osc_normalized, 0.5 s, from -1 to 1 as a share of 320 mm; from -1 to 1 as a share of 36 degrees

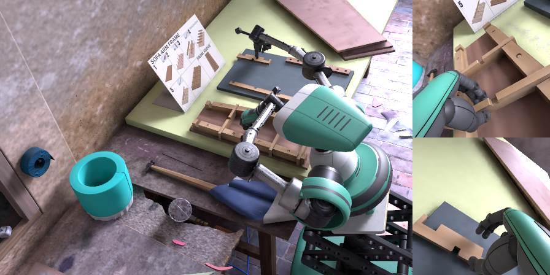R 588 -733 100, 11 -2 -99, -12 -99 1, 40, tips 15 19 124, 24 75 126, 7 74 125, -10 40 66, -21 39 60. L 480 -214 89, 2 -3 -100, -100 5 -2, 7, tips 14 -35 125, 24 -57 125, 7 -57 125, -10 -43 56, -22 -42 51. Base. Camera 42 1073 1445, 32 -62 -71, -93 -34 -12

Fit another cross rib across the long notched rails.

[0.000, 0.000, 0.000, 0.000, 0.000, 0.000, 0.17, 0.000, 0.000, 0.000, 0.000, 0.000, 0.000, 0.000, 0.000, 0.000, 0.000, 0.000, 0.000, 0.000, 0.000, 0.000, 0.007, 0.000, -0.004, 0.000, 0.000, 0.000, 1.00, 0.000, 0.000, 0.000, 0.000, 0.000, 0.000, 0.000, 0.000, 0.000, 0.000, 0.000, 0.000, 0.000, 0.000, 0.000, 0.000, 0.000, 0.000]
